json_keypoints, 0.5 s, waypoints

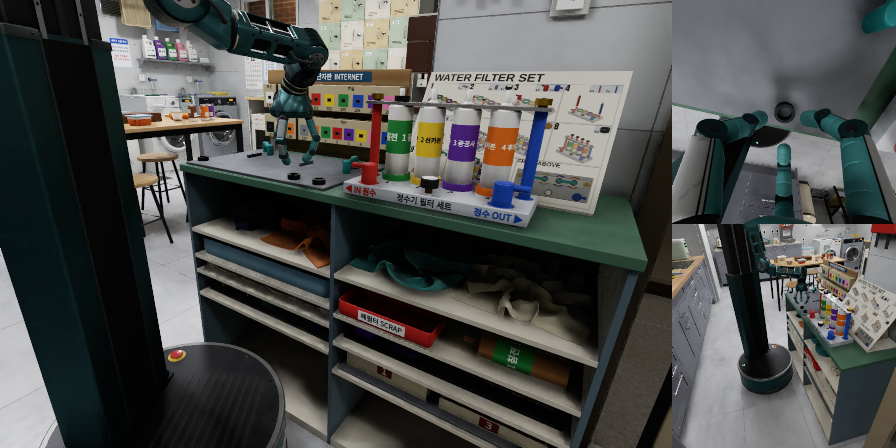R 258 246 823, 0 0 -100, 70 -71 0, 45, tips 0 -31 153, 27 15 152, -27 16 152. Base. Camera 410 -639 983, -5 94 -35, 100 6 2
{"arm": {"points": [257.3, 245.4, 943.0, 234.9, 268.9, 822.9, 280.7, 222.1, 823.0], "thumb": [0.0, -31.0, 152.6], "index": [26.8, 15.5, 152.4], "middle": [-27.1, 15.6, 152.3]}, "base": [0.0, 0.0, 0.000]}

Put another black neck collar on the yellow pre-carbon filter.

{"arm": {"points": [259.8, 247.7, 918.2, 236.2, 270.5, 798.2, 282.0, 223.6, 798.2], "thumb": [0.0, -30.9, 152.5], "index": [26.8, 15.6, 152.3], "middle": [-27.4, 15.3, 152.2]}}
